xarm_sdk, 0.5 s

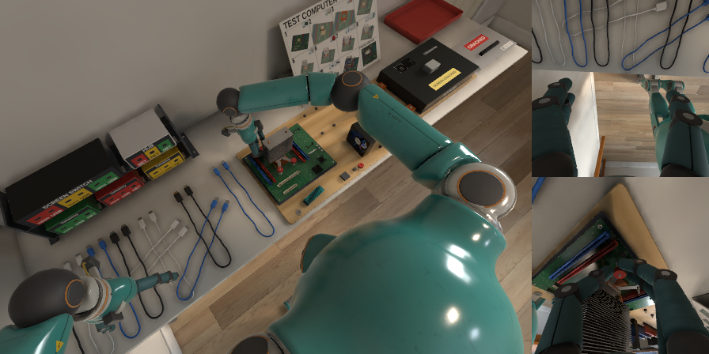R 545 -75 51, -16 -21 -96, 84 -55 -2, 12, tips 0 -18 145, 12 5 143, -12 17 147. L 303 384 218, 0 0 -100, 0 -100 0, 126, tips 0 75 145, 12 -74 147, -12 -74 147. Base. Camera 133 149 795, 38 -21 -90, -58 -81 -5
right.set_servo_cartesian([544.6, -74.7, 51.3, -179.1, 15.4, 56.9])
right.set_gripper_position(81)
right.move_thumb(0.0, -17.9, 144.7)
right.move_index(11.5, 5.2, 143.3)
right.move_middle(-11.5, 17.2, 147.5)
left.set_servo_cartesian([303.1, 384.3, 217.7, 180.0, 0.0, 0.0])
left.set_gripper_position(850)
left.move_thumb(0.0, 75.1, 145.5)
left.move_index(11.5, -74.1, 146.5)
left.move_middle(-11.5, -74.1, 146.5)
base.move(0.0, 0.0, 0.0)

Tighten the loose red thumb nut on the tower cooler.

right.set_servo_cartesian([544.6, -74.6, 51.5, -179.1, 15.3, 56.3])
right.set_gripper_position(1)
right.move_thumb(0.0, 2.7, 135.9)
right.move_index(11.5, -7.0, 138.8)
right.move_middle(-11.5, -3.2, 139.4)
left.set_servo_cartesian([303.1, 384.4, 217.8, 180.0, 0.0, 0.0])
base.move(0.1, 0.1, 0.0)
